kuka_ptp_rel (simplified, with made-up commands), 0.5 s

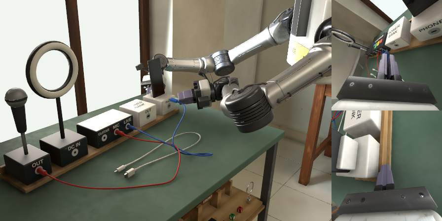R joints 48 24 -41 68 86 -69 141, 648 -119 43, 15 75 -65, 88 -40 -26, 0. L joints 65 31 -99 122 -18 -95 -147, 516 90 118, 98 5 -20, -16 -42 -89, 5. Torso joints 252. Base. Camera 526 1212 529, 4 -92 -38, -100 -4 0

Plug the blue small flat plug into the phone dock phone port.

R: PTP_REL {A1 0.02, A2 -0.05, A3 -0.01, A4 -0.04, A5 -0.01, A6 0.02, A7 0.00}
L: PTP_REL {A1 -3.28, A2 -10.89, A3 -5.15, A4 -7.76, A5 -2.66, A6 -1.38, A7 -3.96}
L: GRIP(0.0)
